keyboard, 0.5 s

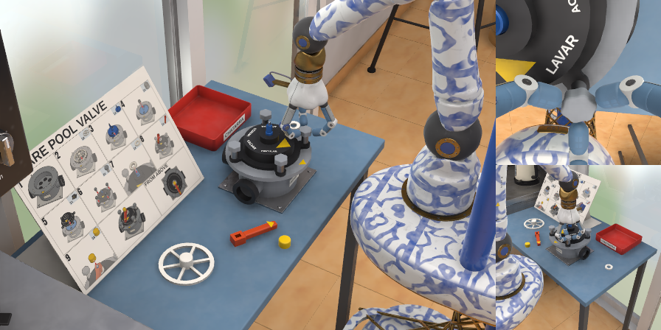R 128 1066 1378, 0 100 0, 82 0 58, 32, tips 0 -23 133, 21 12 133, -21 12 133. Base. Camera 1195, 0 64 76, 100 0 0

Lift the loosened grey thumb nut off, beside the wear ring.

> q17 x22 thumb 0 3 -3 index -6 -4 -4 middle 6 -4 -4
